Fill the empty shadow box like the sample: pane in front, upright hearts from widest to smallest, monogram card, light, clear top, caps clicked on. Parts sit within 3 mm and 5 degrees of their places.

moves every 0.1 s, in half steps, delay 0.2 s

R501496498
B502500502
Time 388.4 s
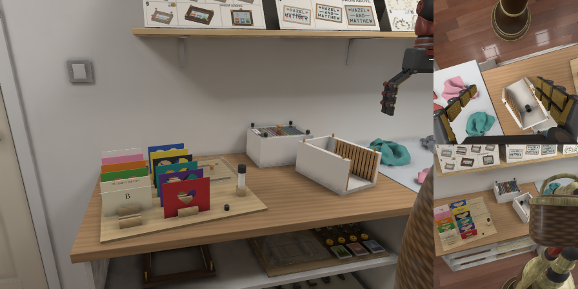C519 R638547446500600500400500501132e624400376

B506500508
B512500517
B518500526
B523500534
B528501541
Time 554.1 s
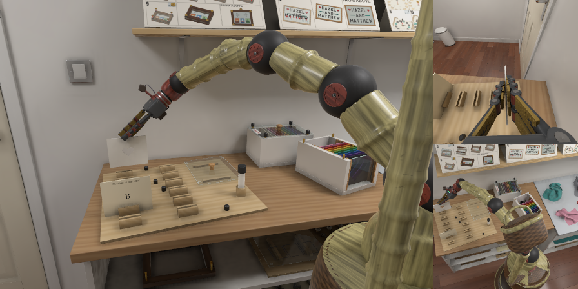C519 R419577498429566476467499594002e535505439

R616480507500496500500
R616476507500496500500
R616476507
R616476507498496499500
R616478507
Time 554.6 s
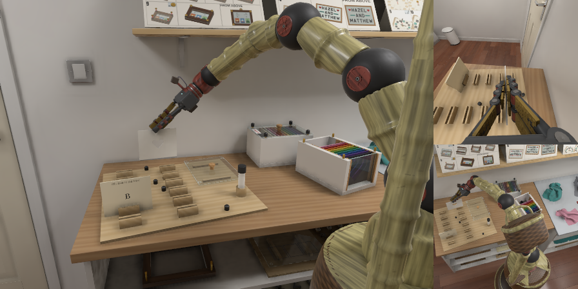C519 R448571500428565475466498594002e551490436

R616476507498496499500
R616476507
R616476507500496500500
R616476507
R616478507498496499500
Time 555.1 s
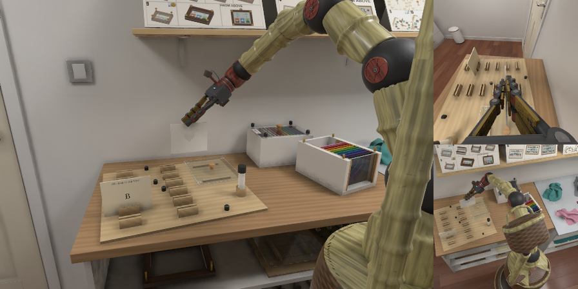C519 R477566502428564473464499593002e567480433

R616478507498496501500
R615478509
R615478509
R616478507500496500500
R616478506
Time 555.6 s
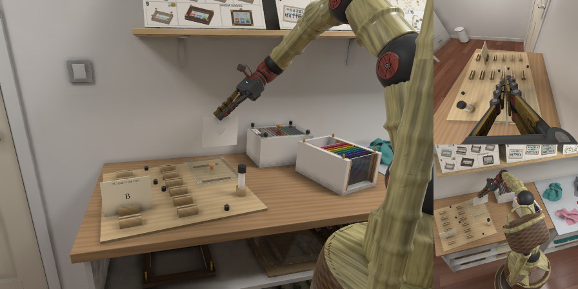C519 R506560504428563471462499593002e580475431

R616478507498496499500
R616480507498496499500
R616486507
R614488507499496502500
R614490505
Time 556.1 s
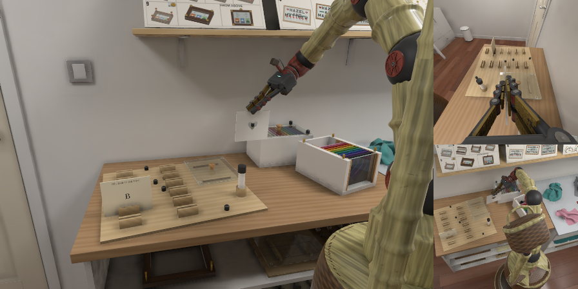C519 R536556506428562470460499592002e592472430

R616492507
R616494507498496499500
R616496507
R614502505
R614502505500498500500
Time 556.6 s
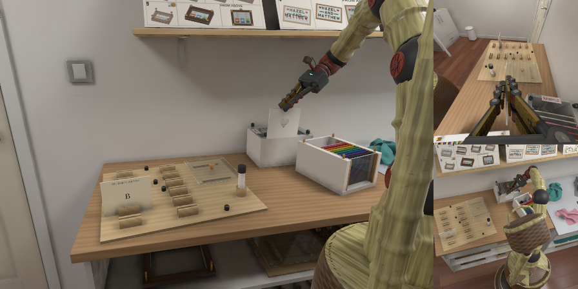C519 R566554508428561468458499591002e604474432

R614504505500496500500
R614506505500496500500
R610506506
R602504506500498500500
R578508504
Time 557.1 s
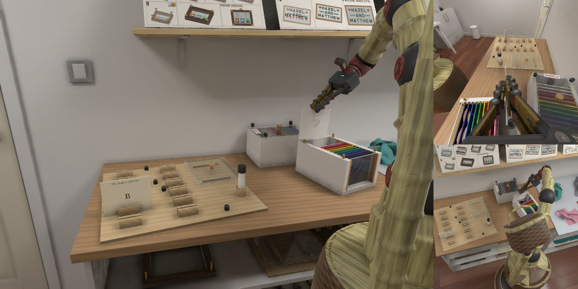C519 R596555510428561466457499590002e617479437

R549512501500498500500
R521506499
hold
hold
hold
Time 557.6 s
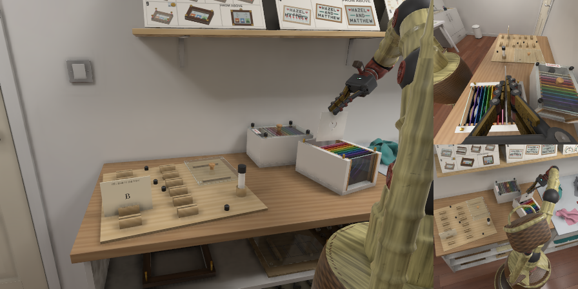C519 R610558511428560465456499590002e625484441

R501498496
hold
R501500498
R499502498
R499506498
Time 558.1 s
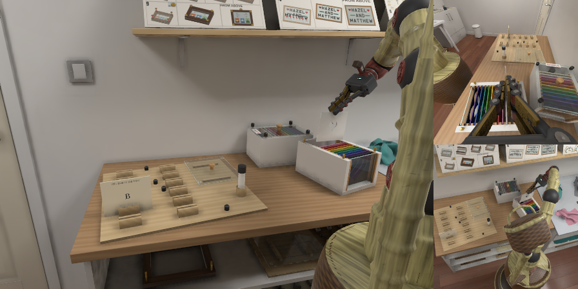C519 R610558511428560465456499590002e625484441

R499506496
R499506496
R499506496
R501506498
R502506499
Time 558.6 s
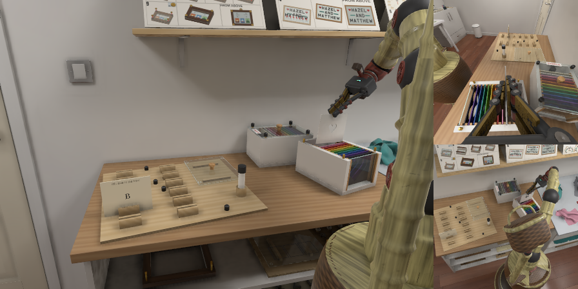C519 R610560511428560465456499590002e625484441

R502506499
R501506498501500498500
R501506496501500496500
R499506496
R499504496
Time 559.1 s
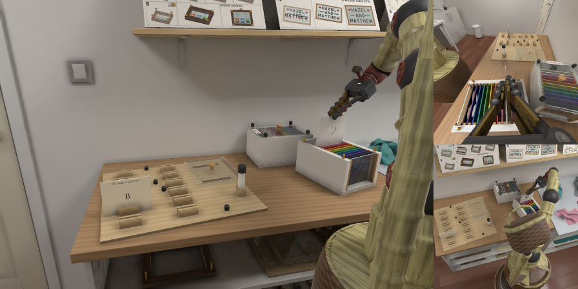C519 R610563511428560465455499590002e626486442

R501500498501500496500
R501498498
hold
hold
R497516495503500495500
R493536494504500491500
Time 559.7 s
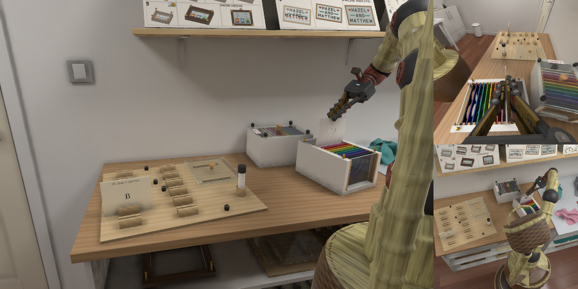C519 R610564511429561465455499589002e626486442

R491552494505500489500
R493558494504500491500
R497568495
R499566498
R501556498
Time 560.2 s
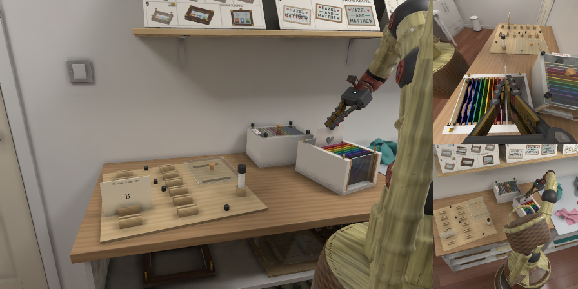C519 R609574510432566467455499589002e624486442

R501538498501500498510
R501516498501500498507
R501502498
hold
hold
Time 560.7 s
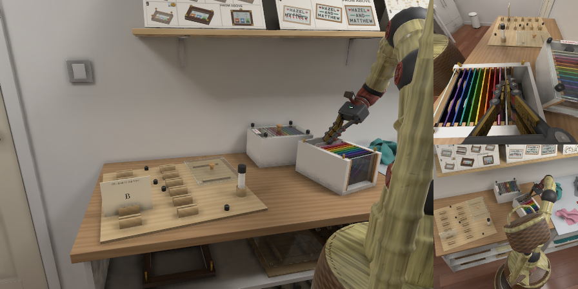C519 R608587510432566467455499589002e625491446

hold
hold
hold
hold
hold
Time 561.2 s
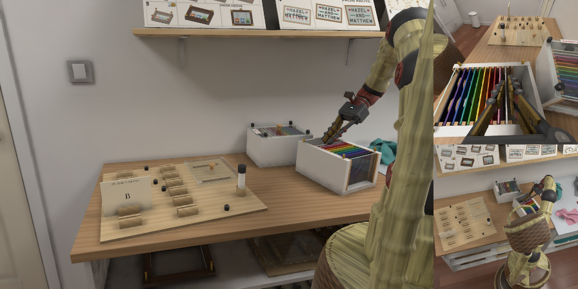C519 R609587510433566467455499589012e625491446

R495496495
hold
hold
hold
R499470498
R491446494500500500513
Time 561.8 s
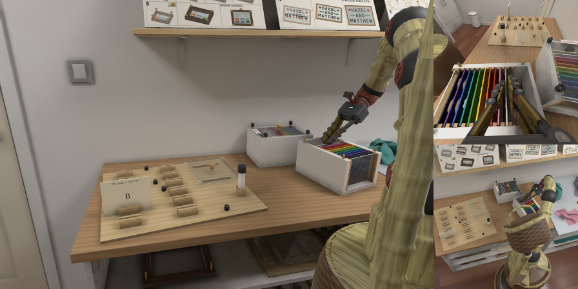C519 R608587510433566467455499589012e625490445

R459444481
R425464464500502500500
R402482456
R396492454500502500500
R396498454500502500500
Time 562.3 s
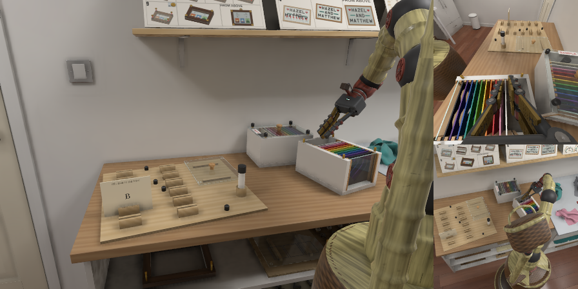C519 R600578507433566468456499590013e620483440

R396496454500502500500
R397496452499502502500
R397496452499504502500
R397498452
R394498454
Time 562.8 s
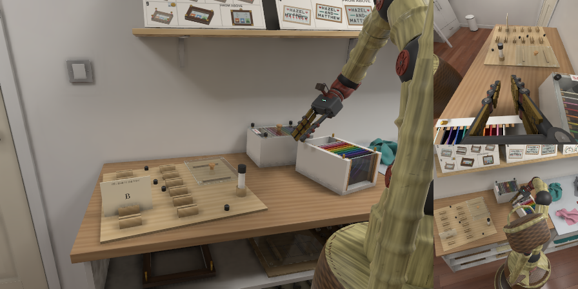C519 R573578495432566469457499590026e607475430

R394498454502502501500
R396498454
R397498452500504500500
R396498454
R396498454
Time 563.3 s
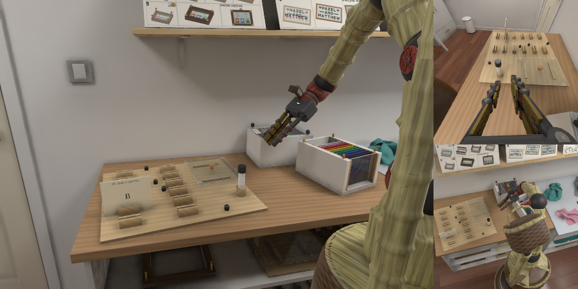C519 R546578484432567470459499591026e596469420

R396498454499502502500
R396498454499504502500
R396498454
R396496454
R396496454501502502500
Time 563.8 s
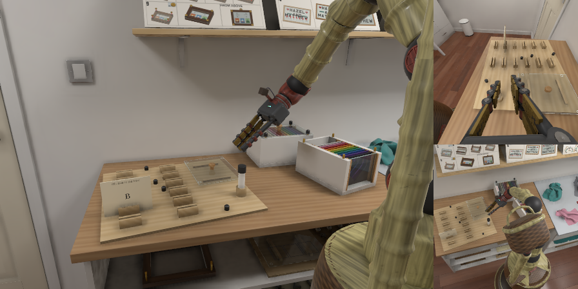C519 R519578472431566471461500592026e587467413

R396498454501504502500
R398498455
R398498457
R398496457499504502500
R398496457
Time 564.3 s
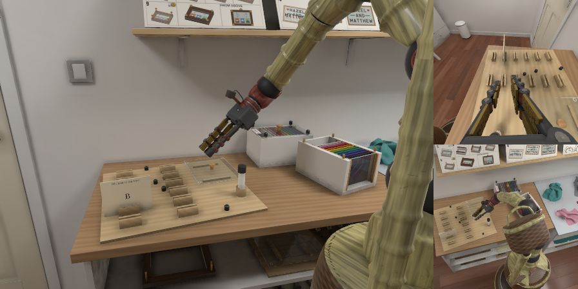C519 R491579460431566473463499593026e577466408

R398496455
R398498455501502502500
R398496457501504502500
R398496457
R398496457
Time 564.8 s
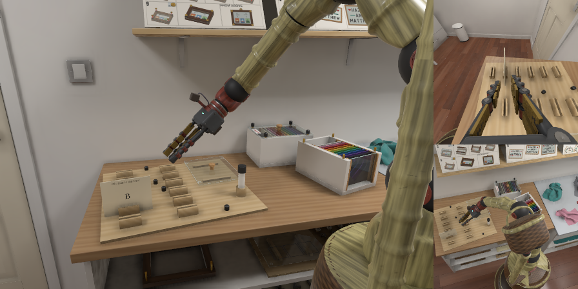C519 R464579449430566474464499593026e567468405

R403498458499502502500
R413498463
R433500470
R456504480499502502500
R480502491
